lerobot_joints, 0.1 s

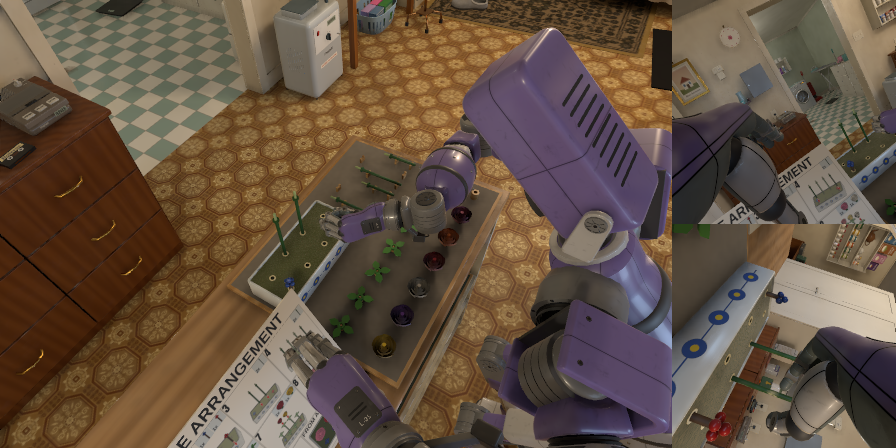R joints 102 36 -86 127 -3 -71 5, 567 -18 148, 90 -29 -31, 32 95 4, 16, tips 15 25 124, 15 68 125, 7 44 73, -10 40 65. L joints 136 117 -59 127 123 -62 -2, 343 350 352, 40 -26 -88, -83 29 -47, 96, tips 15 12 123, 21 -106 124, 4 -106 125, -13 -107 122. Torso joints 337. Base. Camera 223 503 909, 33 -52 -78, -88 -46 -7
{"right_j1.pos": 102.3, "right_j2.pos": 35.7, "right_j3.pos": -85.9, "right_j4.pos": 127.2, "right_j5.pos": -2.8, "right_j6.pos": -71.4, "right_j7.pos": 4.9, "right_grip.pos": 17, "right_thumb_x.pos": 14.8, "right_thumb_y.pos": 25.1, "right_thumb_z.pos": 124.3, "right_index_x.pos": 14.9, "right_index_y.pos": 68.3, "right_index_z.pos": 125.4, "right_middle_x.pos": 6.6, "right_middle_y.pos": 43.7, "right_middle_z.pos": 73.4, "right_ring_x.pos": -9.8, "right_ring_y.pos": 40.0, "right_ring_z.pos": 65.5, "left_j1.pos": 135.7, "left_j2.pos": 116.9, "left_j3.pos": -58.8, "left_j4.pos": 126.7, "left_j5.pos": 123.1, "left_j6.pos": -62.4, "left_j7.pos": -1.6, "left_grip.pos": 100, "left_thumb_x.pos": 15.0, "left_thumb_y.pos": 12.0, "left_thumb_z.pos": 123.1, "left_index_x.pos": 21.1, "left_index_y.pos": -105.7, "left_index_z.pos": 124.2, "left_middle_x.pos": 4.0, "left_middle_y.pos": -106.2, "left_middle_z.pos": 125.3, "left_ring_x.pos": -12.5, "left_ring_y.pos": -106.9, "left_ring_z.pos": 121.5, "t1.pos": 337.3, "forward.pos": 0.0, "left.pos": 0.0, "turn_left.pos": 0.0}

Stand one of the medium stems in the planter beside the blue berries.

{"right_j1.pos": 104.6, "right_j2.pos": 40.4, "right_j3.pos": -82.2, "right_j4.pos": 130.7, "right_j5.pos": 11.7, "right_j6.pos": -69.7, "right_j7.pos": 4.3, "right_grip.pos": 16, "right_thumb_x.pos": 14.8, "right_thumb_y.pos": 25.3, "right_thumb_z.pos": 124.3, "right_index_x.pos": 14.7, "right_index_y.pos": 68.4, "right_index_z.pos": 125.3, "right_middle_x.pos": 6.6, "right_middle_y.pos": 44.0, "right_middle_z.pos": 73.8, "right_ring_x.pos": -9.8, "right_ring_y.pos": 39.8, "right_ring_z.pos": 65.2, "left_j1.pos": 135.7, "left_j2.pos": 116.9, "left_j3.pos": -58.7, "left_j4.pos": 126.7, "left_j5.pos": 123.1, "left_j6.pos": -62.4, "left_j7.pos": -1.6, "left_grip.pos": 100, "left_thumb_x.pos": 15.0, "left_thumb_y.pos": 12.0, "left_thumb_z.pos": 123.1, "left_index_x.pos": 21.1, "left_index_y.pos": -105.7, "left_index_z.pos": 124.2, "left_middle_x.pos": 4.0, "left_middle_y.pos": -106.2, "left_middle_z.pos": 125.3, "left_ring_x.pos": -12.6, "left_ring_y.pos": -106.9, "left_ring_z.pos": 121.5, "t1.pos": 337.3, "forward.pos": 0.0, "left.pos": 0.0, "turn_left.pos": 0.0}
